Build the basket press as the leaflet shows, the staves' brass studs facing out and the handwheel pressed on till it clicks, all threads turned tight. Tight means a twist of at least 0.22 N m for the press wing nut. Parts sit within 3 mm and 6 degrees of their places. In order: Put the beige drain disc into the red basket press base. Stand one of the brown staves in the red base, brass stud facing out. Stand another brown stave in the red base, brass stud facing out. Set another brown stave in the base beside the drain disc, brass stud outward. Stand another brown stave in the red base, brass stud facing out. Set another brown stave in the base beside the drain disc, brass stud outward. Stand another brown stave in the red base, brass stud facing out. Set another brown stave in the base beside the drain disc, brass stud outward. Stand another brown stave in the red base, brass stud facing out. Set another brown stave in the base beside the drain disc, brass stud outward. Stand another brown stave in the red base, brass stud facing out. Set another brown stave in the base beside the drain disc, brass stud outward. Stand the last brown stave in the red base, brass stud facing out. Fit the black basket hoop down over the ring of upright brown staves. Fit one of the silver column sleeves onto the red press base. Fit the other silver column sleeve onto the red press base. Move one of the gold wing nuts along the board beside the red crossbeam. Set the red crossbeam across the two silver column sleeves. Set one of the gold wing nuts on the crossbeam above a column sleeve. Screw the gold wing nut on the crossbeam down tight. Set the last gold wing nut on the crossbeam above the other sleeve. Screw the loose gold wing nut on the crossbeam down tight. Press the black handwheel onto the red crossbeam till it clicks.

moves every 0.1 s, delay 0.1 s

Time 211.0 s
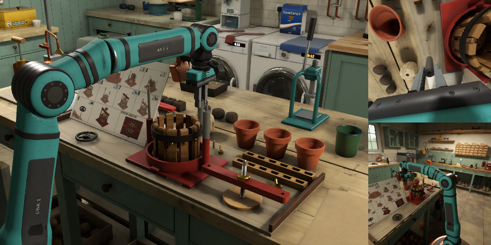C523 R512624583500600500441500419021

R468442485500488500500
R456440479500484500500
R447438475500480500500
R443438473500477500500
R440440472500476500500
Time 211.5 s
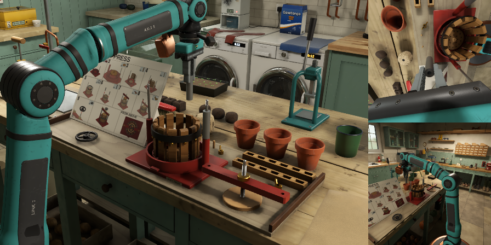C523 R498599577500600500457500410021

R439443472500476500500
R442448473500480500500
R448455475500484501500
R460468481500489501500
R471482486500493501500
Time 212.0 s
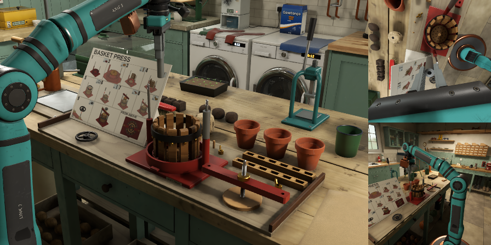C523 R478580567501600500483500401021

R483501492
R491516495
R497524498
R499523499
R499515499
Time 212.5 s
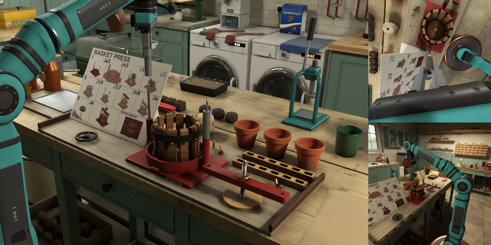C523 R470580564500600500489500401021

R499507499
hold
hold
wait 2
R499501498
R499503498500500499500
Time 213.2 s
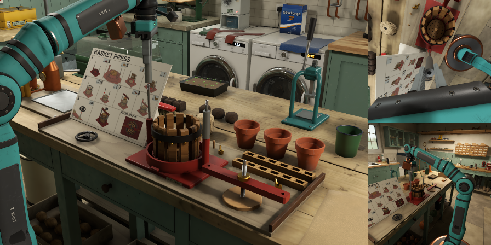C523 R470584564500600500489500401021

R499505498
R499505499
R499505499
R499505499
R499505499
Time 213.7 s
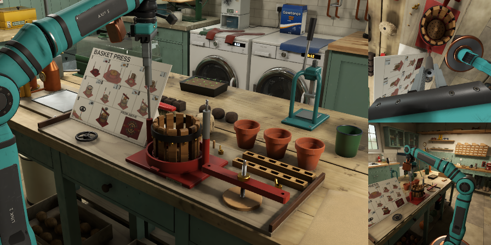C523 R470587564500600500489500401021

R499505499
R499506499
R499506499
R499506499
R499505499
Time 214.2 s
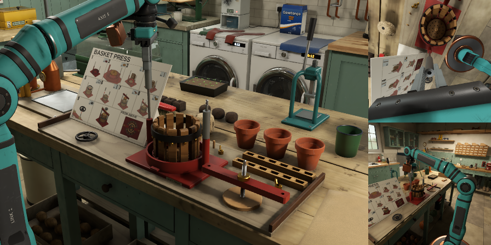C523 R470589564500600500489500401021

hold
R500498499500500500500
hold
hold
R499498499
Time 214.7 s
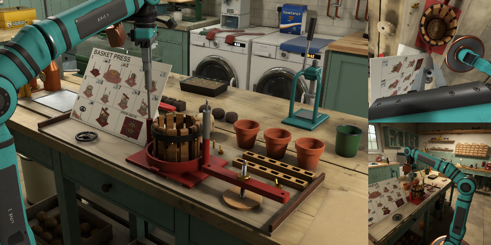C523 R470590564500600500489500401021

hold
hold
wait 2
R499499498
R498500498
hold
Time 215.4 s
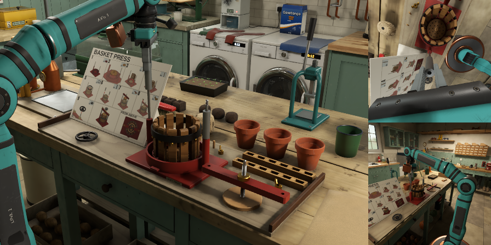C523 R470590564501600500489500401021

R498499498
R498499498
R499500499
R499501499
R500501499499500501500
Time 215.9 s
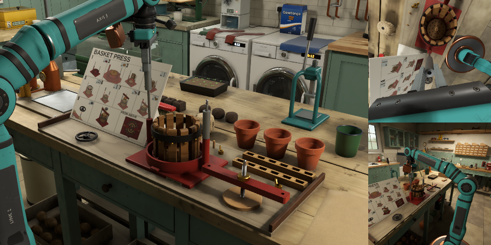C523 R470590564501600501489501401021

hold
hold
R499499499
hold
hold
R499511499
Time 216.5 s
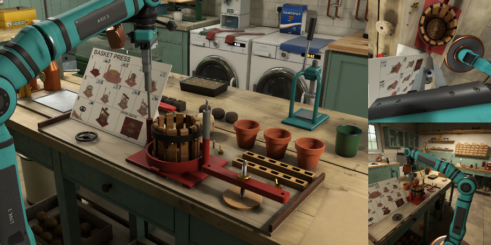C523 R470591564500600500489500401021

R499523499
R499533499
R499535499
R499534499
R499532498
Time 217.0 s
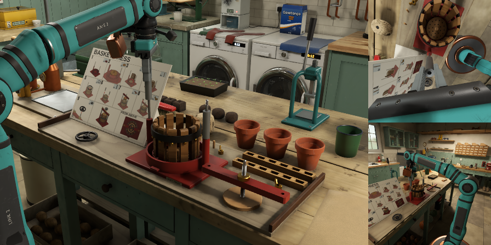C523 R470600564501600500489500401021

R499528498
R499525498
R499521499
R499517499
R499512499
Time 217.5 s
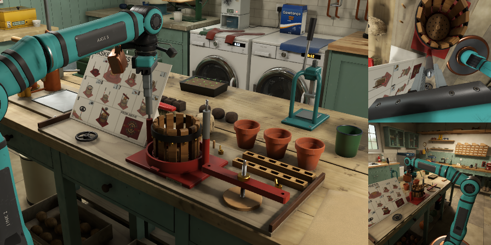C523 R470612564501600500489500401021

R499507499
R499503499
hold
hold
hold
